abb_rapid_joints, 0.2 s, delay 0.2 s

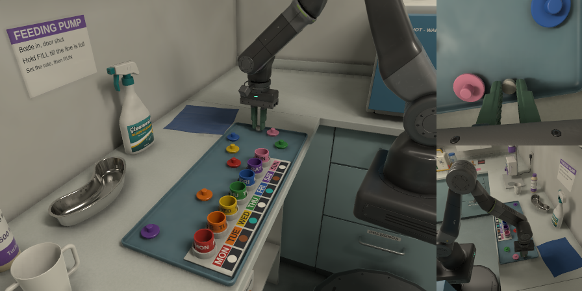R joints -6 38 96 0 46 -88, 518 -17 908, 0 0 -100, 100 6 0, 17. Torso joints 471. Camera 72 831 1371, 51 -71 -49, -83 -56 -5
MoveAbsJ [-5.9,38.5,95.6,0.3,45.9,-87.6], vmax, fine, tool0;
g_MoveTo 16.5;
Set_torso [470.8];

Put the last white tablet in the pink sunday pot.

MoveAbsJ [-9.4,34.7,97.2,0.2,48.2,-70.4], vmax, fine, tool0;
g_MoveTo 15.3;
